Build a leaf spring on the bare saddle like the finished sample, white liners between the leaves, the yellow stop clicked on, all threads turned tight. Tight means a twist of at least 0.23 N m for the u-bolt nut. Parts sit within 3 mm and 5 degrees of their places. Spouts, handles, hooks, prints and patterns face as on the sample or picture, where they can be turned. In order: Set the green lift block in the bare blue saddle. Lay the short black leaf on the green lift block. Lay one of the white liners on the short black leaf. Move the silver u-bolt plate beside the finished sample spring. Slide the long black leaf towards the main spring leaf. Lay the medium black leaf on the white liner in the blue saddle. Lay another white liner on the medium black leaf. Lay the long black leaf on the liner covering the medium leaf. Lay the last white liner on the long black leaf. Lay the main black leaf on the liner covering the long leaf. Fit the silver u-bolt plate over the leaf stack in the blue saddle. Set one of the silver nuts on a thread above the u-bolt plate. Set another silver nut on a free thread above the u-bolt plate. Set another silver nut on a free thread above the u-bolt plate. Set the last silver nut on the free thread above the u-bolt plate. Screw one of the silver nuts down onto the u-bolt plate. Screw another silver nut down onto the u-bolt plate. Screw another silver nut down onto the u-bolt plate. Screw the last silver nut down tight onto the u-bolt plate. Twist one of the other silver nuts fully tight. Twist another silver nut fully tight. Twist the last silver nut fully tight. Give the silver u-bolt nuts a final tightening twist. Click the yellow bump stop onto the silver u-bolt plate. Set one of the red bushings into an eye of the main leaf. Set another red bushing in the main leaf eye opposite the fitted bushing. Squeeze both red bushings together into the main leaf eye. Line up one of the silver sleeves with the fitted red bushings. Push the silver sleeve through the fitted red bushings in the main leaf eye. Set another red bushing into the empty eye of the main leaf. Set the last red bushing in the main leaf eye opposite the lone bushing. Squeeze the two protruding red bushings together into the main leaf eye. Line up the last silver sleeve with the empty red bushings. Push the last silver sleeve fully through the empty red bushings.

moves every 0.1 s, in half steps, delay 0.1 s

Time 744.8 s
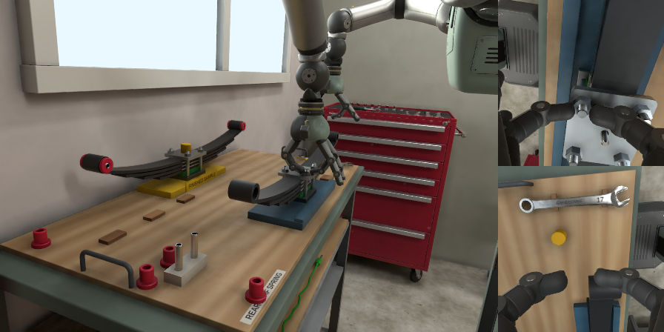C515 R567536570500600500591500458023t500479628i523598633m500520631r477602629e629437598 L536558469504600498407504536013t500517629i523420644m500487631r477421645e512453408

Li500501500
Lt500483489m500527480
Lt500494497i500501500m500511495
Lt500501500i500499500m500501500r500499499
Lm500499500
Lt500501500
Lt500501500m500498500
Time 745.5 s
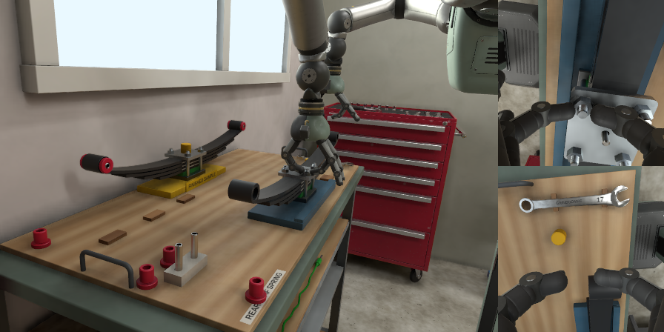C515 R567536570500600500591500458023t500479628i523598633m500520631r477602629e629437598 L536558469504600498407505537014t500518629i523419644m500486632r477421645e512453408

Lt500503500m500497500
L501500497t500507500i500493496m500492500r500492496
Li500487492m500493499r500487493
Li500486492m500496499r500486492
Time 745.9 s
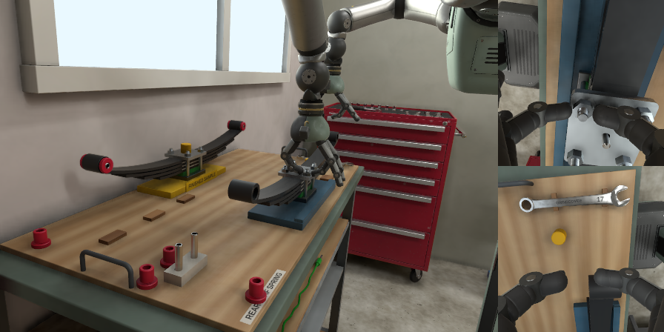C515 R567536570500600500591500458023t500479628i523598633m500520631r477602629e629437598 L536559468504600498407505537023t500522629i523416643m500481632r477417643e512453408

Li500487491r500487491
Li500490492m500501500r500489492
L498494501i500493494r500492493
L498472501t500502501i500495496r500495496
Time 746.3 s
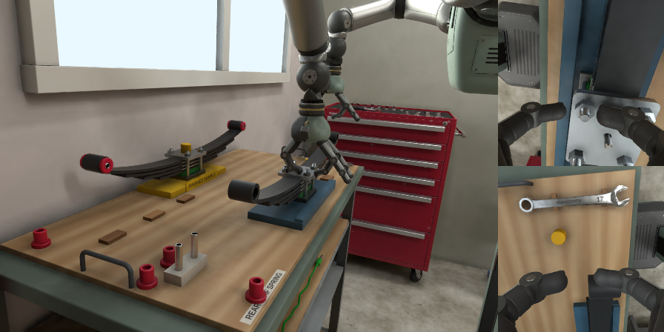C515 R567536570500600500591500458023t500479628i523598633m500520631r477602629e629437598 L537559468504600498407505537027t500524628i523401632m500479631r477401632e512453408

L497450503502494499500
L498456514501474497500t500498501r500497497
L496476526501456497500t500497500r500498498e501490513
L492492535501442497500e499502518
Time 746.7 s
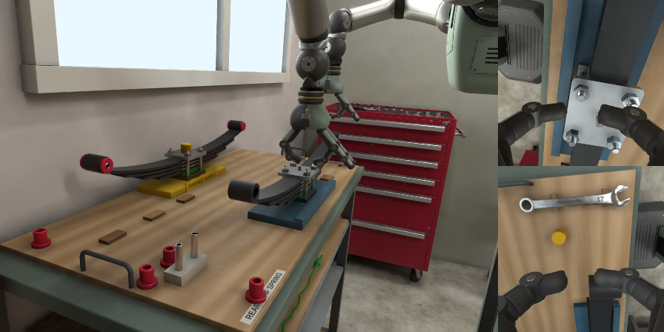C515 R567536570500600500591500458023t500479628i523598633m500520631r477602629e629437598 L536551470505600499403505525027t500524629i523397629m500480631r477398630e512449408

L490502540502434495500r500498498e499516516
L490506540502432495500e499522516
L491506537500432496500e498518519
L491506537503432497500
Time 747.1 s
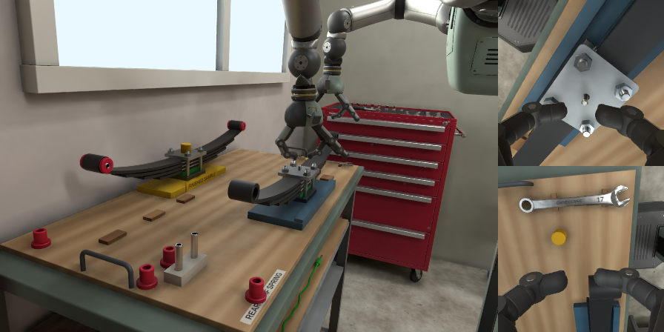C515 R567536570500600500591500458023t500479628i523598633m500520631r477602629e629437598 L533551480508600503403509475025t500522629i523397629m500480631r477399631e512452412

L491506537503434497500
L494506534501442497500
L495504527501452497500
L495502518502466499500
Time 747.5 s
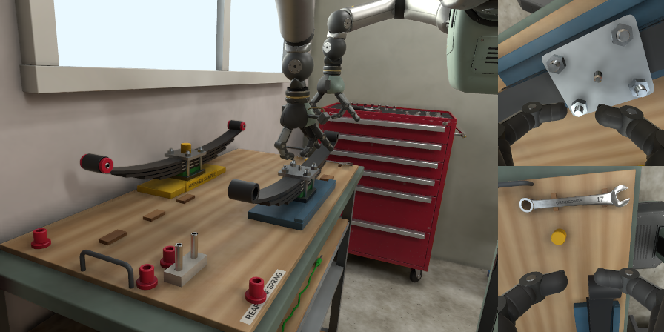C515 R567536570500600500591500458023t500479628i523598633m500520631r477602629e629437598 L531553488509599508426512434025t500522629i523397629m500480631r477399631e512457415

L497500508502482499500
L501498502502492499500
L502498499
hold
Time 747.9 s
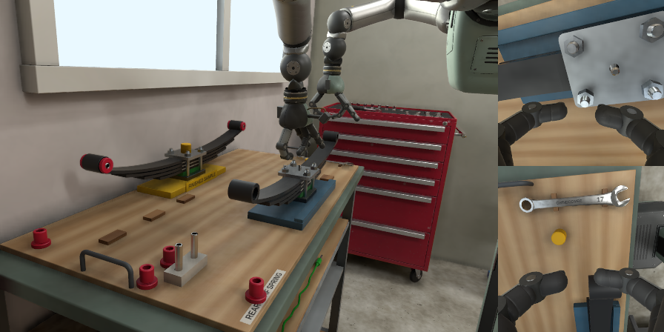C515 R567536570500600500591500458023t500479628i523598633m500520631r477602629e629437598 L531553490508599510435513425025t500522629i523397629m500480631r477399631e512458415

hold
L501514497500494500500
L501528497500490500500
L501528497
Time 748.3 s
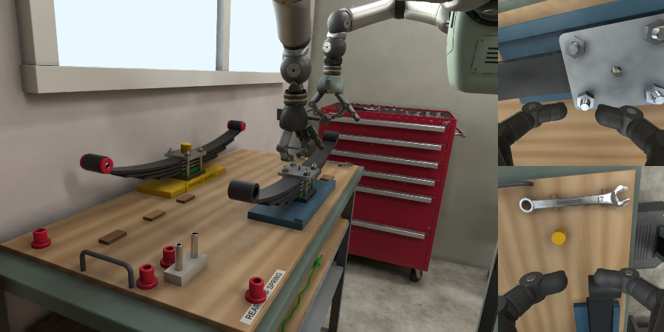C515 R567536570500600500591500458023t500479628i523598633m500520631r477602629e629437598 L531556490508599510438513423025t500522629i523397629m500480631r477399631e512460415

L501520497501498502500
hold
L504502498500500500500
hold
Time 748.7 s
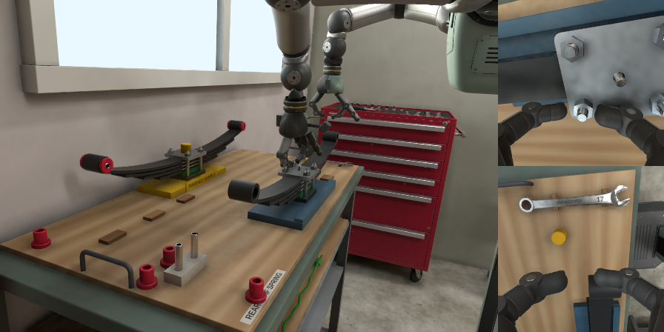C515 R567536570500600500591500458023t500479628i523598633m500520631r477602629e629437598 L531559490507599510439512422024t500522628i523397629m500480631r477399631e512462416

Lt500498501m500504500r500498498
L501502497t500496501m500505500
Lm500505500
Lt500497501m500505500
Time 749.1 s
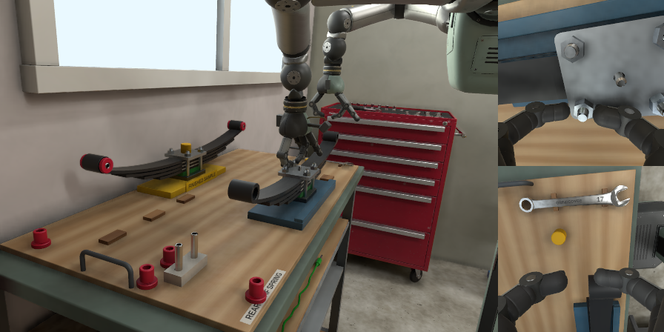C515 R567536570500600500591500458023t500479628i523598633m500520631r477602629e629437598 L530559490507599510439512422018t500519628i523397629m500484631r477400632e512462416

Lt500500501m500505500
L504502498t500503501m500505500
Lt500498499m500506497r500498498
Lt500489494i500503502m500518488r500501500
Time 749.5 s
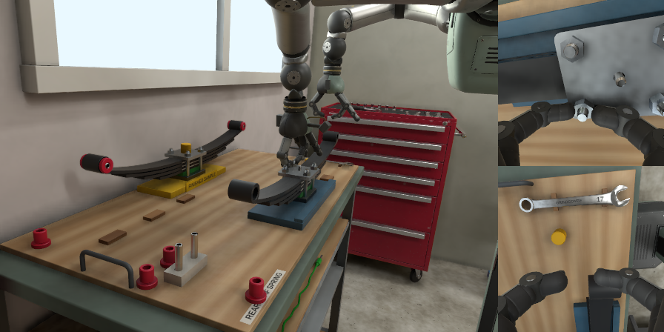C515 R567536570500600500591500458023t500479628i523598633m500520631r477602629e629437598 L531559490507599510439512422014t500519628i523397629m500488631r477400632e512462416

Lt500481488i500506505m500527477r500503503
Lt500479487i500506505m500528476r500505504
L503500497500506500500t500478486i500506505m500530475r500505504
L503500497500518500500i500506505r500505504
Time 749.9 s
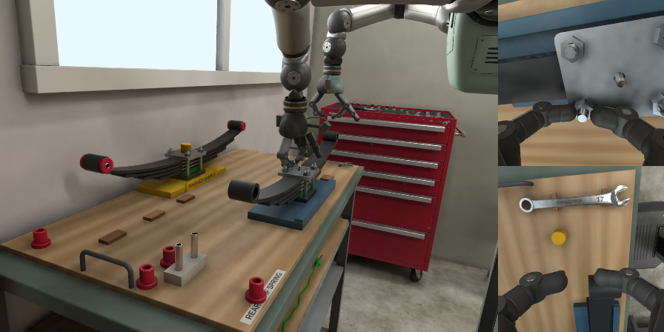C515 R567536570500600500591500458023t500479628i523598633m500520631r477602629e629437598 L530559490507599509437512423011t500517628i523404635m500488630r477406636e512461416

L504502498500526500500i500507505m500531474r500505503e501490511
L504502498500528500500i500507504
L504502498501530497500i500504503r500503502
L504502498501530497500i500505503r500505503
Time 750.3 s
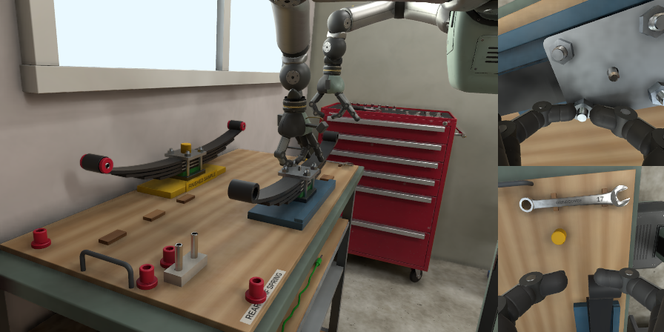C515 R567536570500600500591500458023t500479628i523598633m500520631r477602629e629437598 L531559490509599508424512436011t500517628i523411640m500488630r477411640e512459417

L504502498500524500500i500505503r500506503
L504502498500514500500i500502501r500503502
Li500502501r500503502
Li500502501r500503502
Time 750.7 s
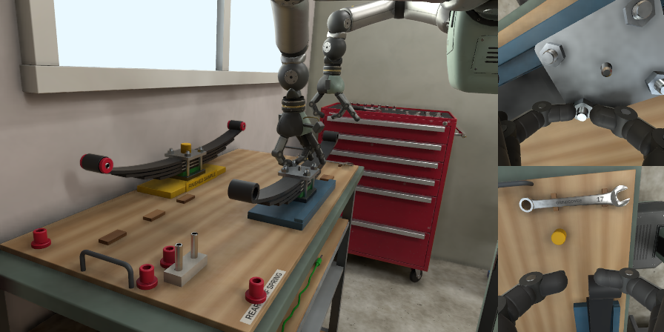C515 R567536570500600500591500458023t500479628i523598633m500520631r477602629e629437598 L531558490510599507418512443012t500517629i523415642m500488631r477416643e512459418

Lr500501500
Lt500488493i500501500m500519488
Lt500501500i500499499m500501500r500498499
Li500498499m500500501
Lt500501500m500499500
L503502497t500501500m500499500
